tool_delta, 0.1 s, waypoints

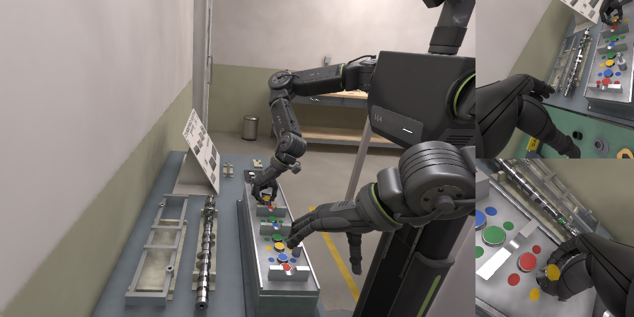R 137 478 787, 20 98 1, -98 20 -5, 23, tips 12 21 104, 20 56 105, 5 57 105, -8 35 50, -18 34 45. L 168 303 347, 0 100 0, 79 0 -61, 81, tips 13 10 103, 18 -89 104, 3 -90 105, -11 -90 102, -24 -88 86. Base. Camera 1454, 3 40 92, 100 -8 0

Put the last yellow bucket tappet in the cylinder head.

R500499503487500500485t501507498i500497499m500498499r500500500l500500500 L500500500500500499500 B500500500
